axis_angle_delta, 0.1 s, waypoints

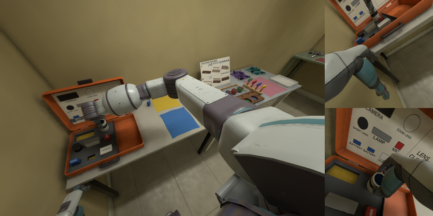R 756 75 909, 2 7 -100, 98 -18 0, 50, tips 22 22 153, 30 93 154, 6 92 154. L 368 258 803, 0 1 -100, -99 12 0, 119, tips 21 14 152, 30 -130 154, 6 -130 154. Base. Head -32 45. Camera 132 -43 1523, 60 -38 -71, -53 -85 0

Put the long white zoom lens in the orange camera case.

right position: 0.0 0.0 -0.2; rotation: 0.76 -0.65 0.00 0.5; gripper: 3.6; thumb: 0.2 2.0 -0.4; index: -0.1 -1.5 -0.3; middle: 0.0 -0.7 -0.2
left position: -0.1 0.0 0.0; middle: 0.0 0.0 0.0
head: 0.2 -0.1
